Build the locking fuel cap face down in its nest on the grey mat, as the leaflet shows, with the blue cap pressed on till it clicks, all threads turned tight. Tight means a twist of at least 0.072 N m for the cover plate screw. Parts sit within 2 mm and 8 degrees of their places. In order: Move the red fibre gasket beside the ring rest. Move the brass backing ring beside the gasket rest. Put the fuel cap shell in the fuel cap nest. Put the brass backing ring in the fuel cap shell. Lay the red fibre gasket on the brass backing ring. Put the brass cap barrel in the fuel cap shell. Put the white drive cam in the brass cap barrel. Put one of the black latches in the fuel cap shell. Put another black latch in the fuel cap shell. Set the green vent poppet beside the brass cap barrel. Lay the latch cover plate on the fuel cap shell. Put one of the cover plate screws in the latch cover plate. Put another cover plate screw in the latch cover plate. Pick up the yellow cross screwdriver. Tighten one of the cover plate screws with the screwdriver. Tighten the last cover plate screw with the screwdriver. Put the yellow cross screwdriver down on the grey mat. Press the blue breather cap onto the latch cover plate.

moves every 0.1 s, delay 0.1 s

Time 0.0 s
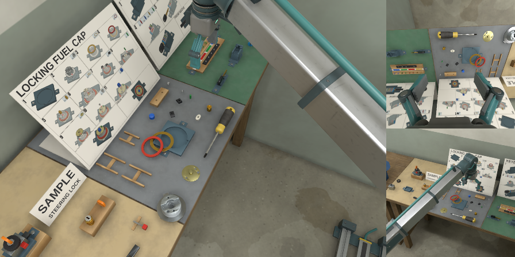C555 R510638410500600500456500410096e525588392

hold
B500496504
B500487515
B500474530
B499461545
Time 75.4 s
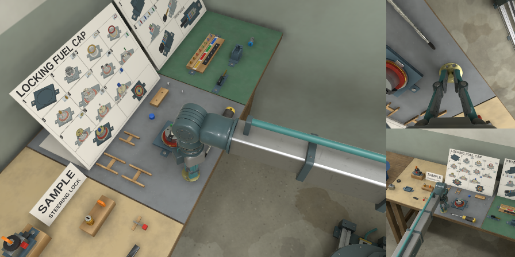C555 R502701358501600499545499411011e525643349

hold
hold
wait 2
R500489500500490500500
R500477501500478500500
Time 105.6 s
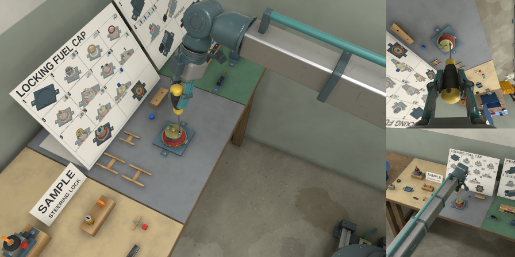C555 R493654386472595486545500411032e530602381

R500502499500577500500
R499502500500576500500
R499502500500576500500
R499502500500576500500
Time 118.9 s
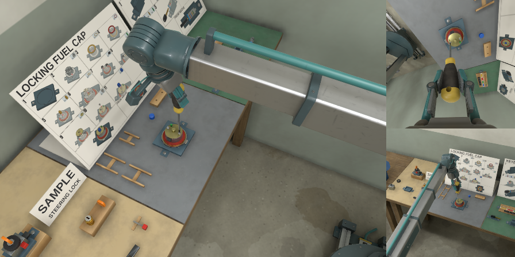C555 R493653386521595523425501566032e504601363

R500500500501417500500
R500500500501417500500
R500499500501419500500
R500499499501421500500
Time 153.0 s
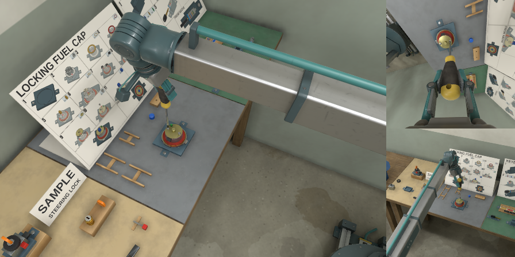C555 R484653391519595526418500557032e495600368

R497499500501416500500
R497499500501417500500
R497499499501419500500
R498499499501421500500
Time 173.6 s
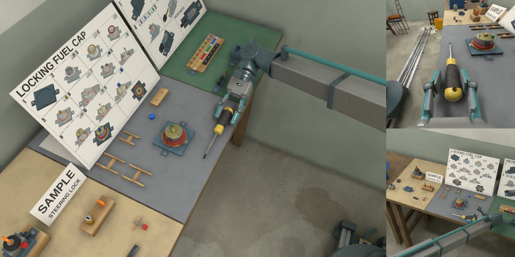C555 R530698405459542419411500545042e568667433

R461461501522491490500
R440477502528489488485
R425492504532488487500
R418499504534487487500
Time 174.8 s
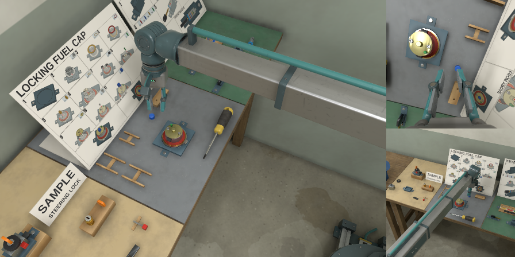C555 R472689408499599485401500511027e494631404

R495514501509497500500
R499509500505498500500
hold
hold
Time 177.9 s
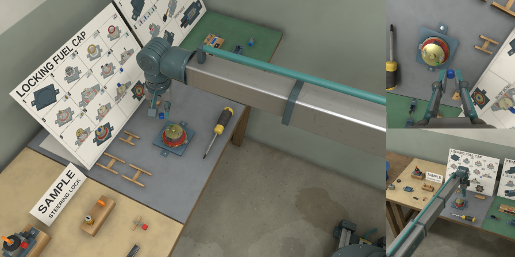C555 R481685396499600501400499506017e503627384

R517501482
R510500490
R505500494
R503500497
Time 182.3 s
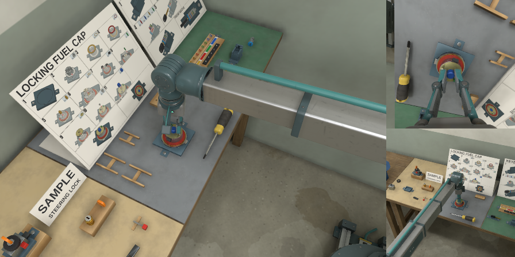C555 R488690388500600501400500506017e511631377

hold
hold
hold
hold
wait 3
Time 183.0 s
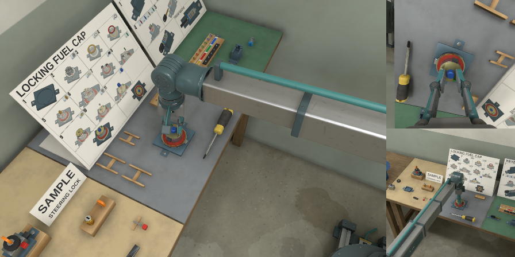C555 R488690388500600501400500506023e511631377

R500488500
R501475499
R506455497
R513441494
R526436487
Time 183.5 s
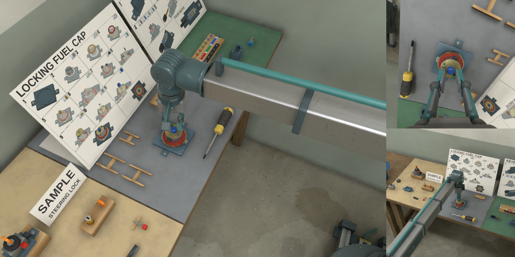C555 R489684388500600501400500506023e511626376

R539438481
R550444475
R554450474
R548459476
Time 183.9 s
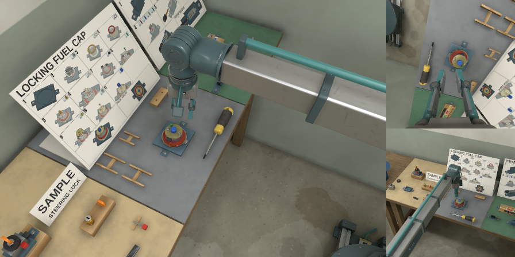C555 R498665383499600501400499506023e521609372

R539469481
R525481488
hold
hold
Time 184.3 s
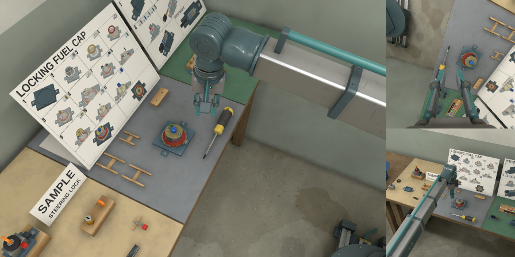C555 R512654377499600501400499506023e535599365

hold
hold
hold
hold
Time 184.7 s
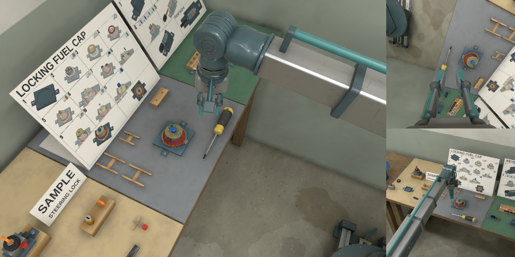C555 R513653376499600501400499506023e536598365

hold
hold
hold
hold
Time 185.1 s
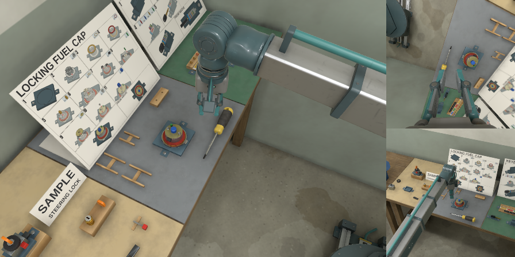C555 R513653376500600501400500506023e535598365

hold
hold
hold
hold
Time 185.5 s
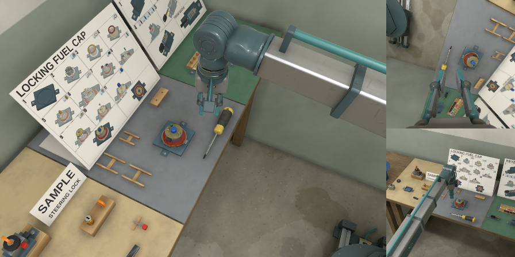C555 R513653376500600501400500506023e535598365

done
